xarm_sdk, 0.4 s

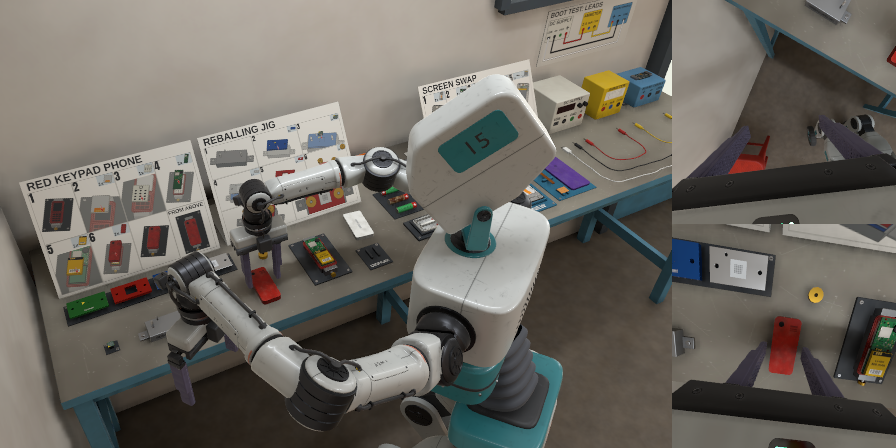R 554 45 37, 0 0 -100, -57 -82 0, 64. L 425 412 173, 0 0 -100, 0 -100 0, 128. Base. Camera -124 954 1166, 35 -68 -65, -88 -47 1
right.set_servo_cartesian([554.4, 45.3, 37.3, 180.0, 0.0, -35.0])
right.set_gripper_position(426)
left.set_servo_cartesian([425.4, 412.2, 172.8, -180.0, 0.0, 0.1])
left.set_gripper_position(850)
base.move(0.0, 0.0, 0.0)

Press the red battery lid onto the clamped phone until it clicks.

right.set_servo_cartesian([555.4, 44.4, 27.8, 180.1, 0.0, -35.0])
base.move(-0.1, 0.0, 0.0)
